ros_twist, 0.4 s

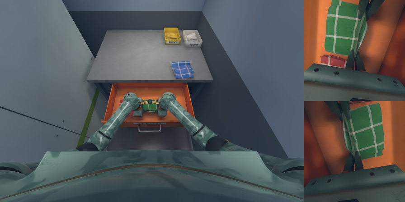R 429 -43 699, 16 20 -97, 99 0 17, 6. L 429 64 699, 17 -21 -96, -99 -1 -17, 5. Base. Head 0 60. Camera 132 0 1357, 50 0 -87, 0 -100 0

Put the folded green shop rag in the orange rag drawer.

right_twist: {linear: {x: 0.000, y: 0.000, z: -0.001}, angular: {x: 0.00, y: 0.02, z: -0.02}}
right_gripper: {position: 0.021}
left_twist: {linear: {x: 0.000, y: 0.000, z: -0.001}, angular: {x: 0.00, y: 0.02, z: 0.00}}
left_gripper: {position: 0.013}
cmd_vel: {linear: {x: 0.000, y: 0.000}, angular: {z: 0.000}}
head: {pan: 0.00, tilt: 0.00}
